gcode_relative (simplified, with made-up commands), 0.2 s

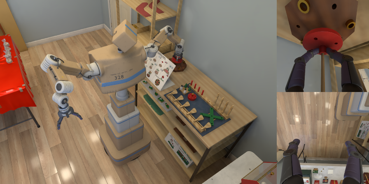R 287 -520 346, 0 0 -100, 0 100 0, 126, tips 0 -74 146, 0 74 147. L -147 769 112, -38 37 -84, -69 -72 -1, 14, tips 0 15 145, 0 -16 146. Base. Camera 1149 -550 1417, -59 37 -72, 52 85 2

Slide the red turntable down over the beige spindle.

T2 G91 G1 X-0.2 Y0.4 Z-23.0 A0.0 B0.0 C0.0 S0.0
